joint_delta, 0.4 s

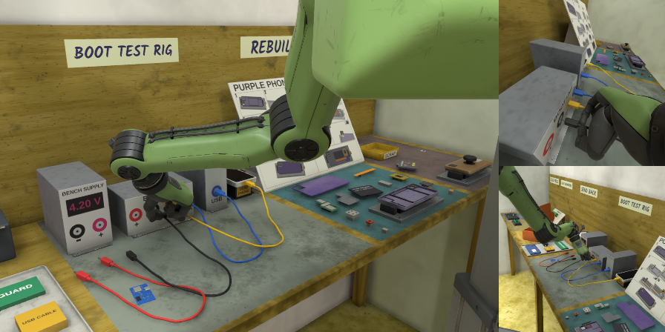R joints -1 35 83 -97 149, 353 -526 37, 30 -26 -92, -81 -59 -9, 0, tips 16 36 106, 20 51 108, 6 44 64, -10 43 57. Torso joints 810. Base. Camera 178 277 426, -1 -95 -32, -100 1 0

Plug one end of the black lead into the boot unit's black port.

R537501452522481500t502507497i501492495m500501498r500500499 B500500500
